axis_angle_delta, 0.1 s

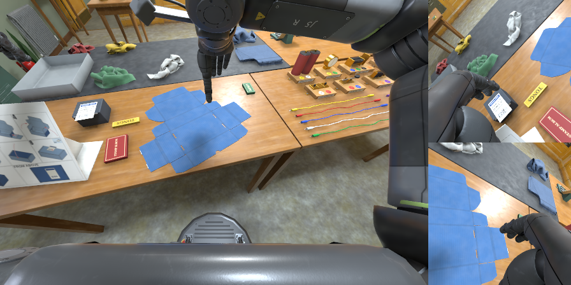R 434 16 324, 0 0 -100, 100 0 0, 96, tips 15 -12 123, 21 106 124, 4 106 125, -13 107 122, -28 104 102. L 388 461 387, 0 0 -100, -100 0 0, 96, tips 15 12 123, 21 -106 124, 4 -106 125, -13 -107 122, -28 -104 102. Base. Head 0 53. Camera 84 4 548, 57 0 -82, 0 -100 0

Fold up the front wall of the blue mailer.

right position: 0.0 0.2 0.0; rotation: -0.86 0.49 -0.14 0.1
left position: 0.0 0.2 -0.1; rotation: -0.61 0.74 0.27 0.1
base: 1.0 -4.5 6.4
head: 0.1 -0.1
